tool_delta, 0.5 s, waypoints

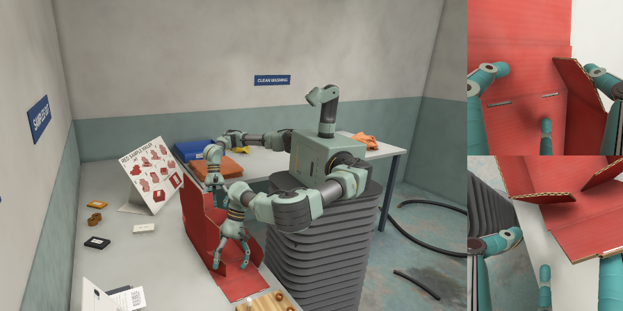R -71 640 1145, 8 90 -43, -92 24 31, 72, tips 0 -43 145, 40 24 148, -38 22 145. L -19 671 808, -22 91 -35, -46 -41 -79, 111, tips 0 64 147, 55 -28 146, -57 -30 146. Base. Camera 701, 0 33 94, 100 -2 0

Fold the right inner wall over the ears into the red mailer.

R518472499479518474508t500496502i505500500m496501502 L503499511498500500499t500499501i498497502m501497501 B500500500
